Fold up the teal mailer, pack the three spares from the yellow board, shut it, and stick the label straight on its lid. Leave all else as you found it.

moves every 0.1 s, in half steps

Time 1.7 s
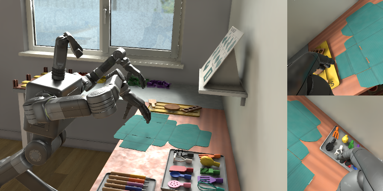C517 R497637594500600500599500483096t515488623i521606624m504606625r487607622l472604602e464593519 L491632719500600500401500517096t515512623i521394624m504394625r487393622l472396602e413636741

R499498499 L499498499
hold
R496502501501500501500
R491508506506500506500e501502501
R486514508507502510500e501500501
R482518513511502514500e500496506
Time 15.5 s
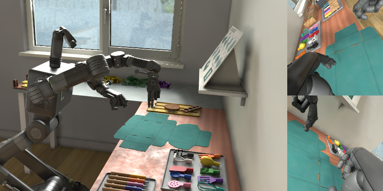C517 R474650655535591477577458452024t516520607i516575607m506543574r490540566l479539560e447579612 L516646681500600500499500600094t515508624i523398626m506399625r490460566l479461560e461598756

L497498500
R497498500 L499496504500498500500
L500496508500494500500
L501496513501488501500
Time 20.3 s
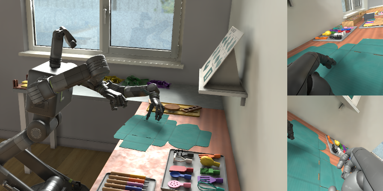C517 R474650655535591477577458452024t516520607i516575607m506543574r490540566l479539560e447579612 L521671680476585453451531582094t515508624i523398626m506399625r490460566l479461560e454654754

L499478445528544469500
L499474453527542470500
L499472459526540472500
L500472466523536475500
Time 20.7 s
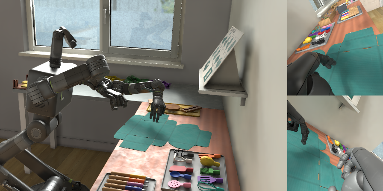C517 R474650655535591477577458452024t516520607i516575607m506543574r490540566l479539560e447579612 L522667672484596476483521596094t515508624i523398626m506399625r490460566l479461560e462644742

L500474472521534479500
L499474476518530482500
L499474482517526483500
L497476486514520486500e513460476
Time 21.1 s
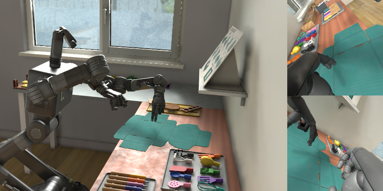C517 R474650655535591477577458452024t516520607i516575607m506543574r490540566l479539560e447579612 L522663668493599491506509599094t515508624i523398626m506399625r490460566l479461560e467636734

L497480489514516489500
L499484493511514492500
L499488493507510493500
L499490496503506497500
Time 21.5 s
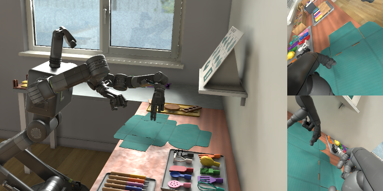C517 R474650655535591477577458452024t516520607i516575607m506543574r490540566l479539560e447579612 L523660666499600499516501599094t515508624i523398626m506399625r490460566l479461560e468630730

L497494497501502499500
hold
hold
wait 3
L496496501
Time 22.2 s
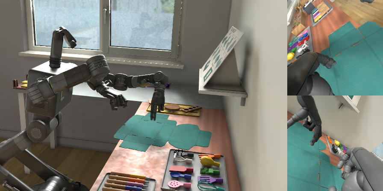C517 R474650655535591477577458452024t516520607i516575607m506543574r490540566l479539560e447579612 L523660666500600500517500599094t515508624i523398626m506399625r490460566l479461560e468630730

hold
hold
hold
R497540494e523552494 L499518499
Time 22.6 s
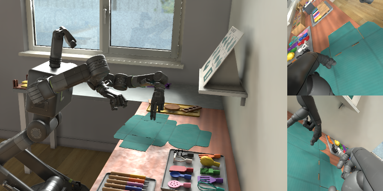C517 R474650655535591477577458452024t516520607i516575607m506543574r490540566l479539560e447579612 L523659667500600500517500599094t515508624i523398626m506399625r490460566l479461560e468630731

R497582491e541606487 L499538499
R496612490e544634490 L499552499
R497602491501502499500e528612494 L499546499
R494566494 L497528500
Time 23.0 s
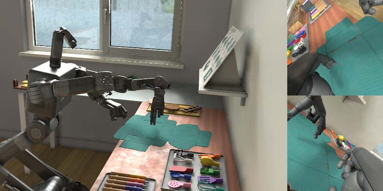C517 R474668654535591477577458451024t516520607i516575607m506543574r490540566l479539560e454600610 L523668666500600500517500599094t515508624i523398626m506399625r490460566l479461560e467634731

R494526497
hold
hold
hold
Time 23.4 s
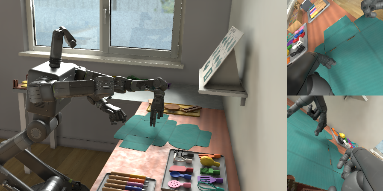C517 R473672654536591477576457451024t516520607i516575607m506543574r490540566l479539560e455604611 L523669667500600500517500599094t515508624i523398626m506399625r490460566l479461560e467635731

R501522499 L497506497
R501546499e506544500 L496514499
R500562500e506562500 L496520499
R501558499e504560496 L497520500500502500500
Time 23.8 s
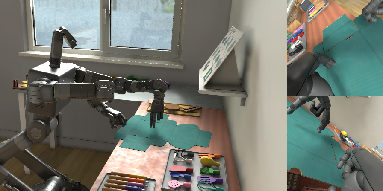C517 R474680654535591477576458451024t516520607i516575607m506543574r490540566l479539560e456611611 L522672666500600500517500599094t515508624i523398626m506399625r490460566l479461560e467636731

R513534496 L499518499
R523514492 L497520500
R530498487501500501500 L497528500
R530498487 L499538499
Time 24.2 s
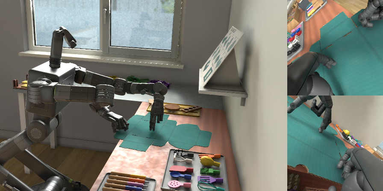C517 R477684653536590477576457451024t516520607i517574607m506543574r490540566l479539560e456614609 L522676666500600500518500598094t515508624i523398626m506399625r490460566l479461560e466638730

R520498492 L499530499
Ri500500501 Lm500499501
hold
Lm500498502
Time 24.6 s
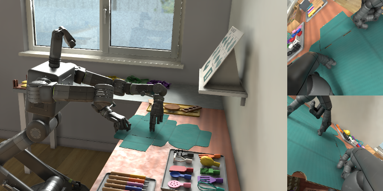C517 R480684652535591477576458451024t516520607i516574607m506543574r490540566l479539560e456613608 L522677666501600498518502598095t515509624i523398626m506400624r490460566l479461560e466639730

Lt500498501
R501486499503498503500 Li501501500m500497502
R503464497506494509500 Lt500497501
R510444496508490511500e492448458
R520436492510488516500e486440449 Lt499496501m499496502
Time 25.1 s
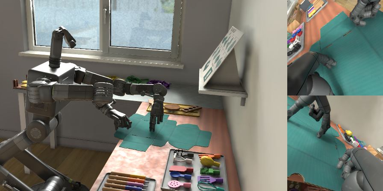C517 R480680652532592480579462452025t516519607i516574608m506543574r490540566l479539560e455609603 L523677666501600497518503598094t516509624i524399626m507400625r490460566l479461560e466639730

R530440487510490516500t500501499 Li500499500
R541446485510490516500 Lt499496500
R551456480510490516500t500502498 Lm499496502
R558466479508488517500
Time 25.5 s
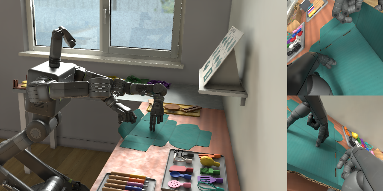C517 R487670650522597489586475457026t516518608i516574608m506543574r490540566l479539560e452601593 L523677666501600497518502598095t515508624i524398626m506399625r490460566l479461560e466639730

R562480478508488517500t501503498 Lt499496501
R564492479508488517500t501503498e486496460
R562508478508490517500t501503498e490504470
R560522478508490517500t501502498e494514477 Lm501497501
